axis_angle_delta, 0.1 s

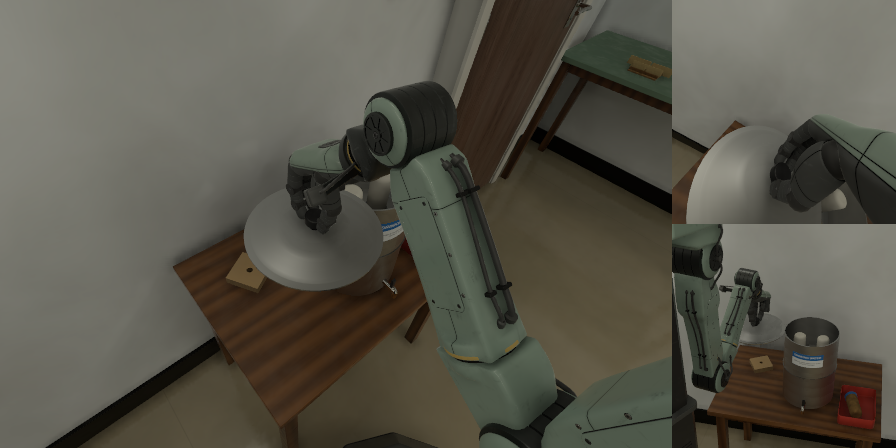R 479 159 1019, 0 0 -100, 93 36 0, 23, tips 19 35 149, 31 76 150, 9 77 150, -14 52 68. Base. Camera 101 247 1434, 64 -21 -74, -23 -97 7

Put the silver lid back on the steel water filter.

position: 3.9 -3.6 0.6; rotation: 0.00 0.00 -1.00 5.5; gripper: 0.8; thumb: 0.5 3.9 -1.6; index: -0.4 -2.1 -0.8; middle: -0.1 -1.9 -0.8; ring: 0.0 0.0 0.0
base: 0.0 0.0 0.0
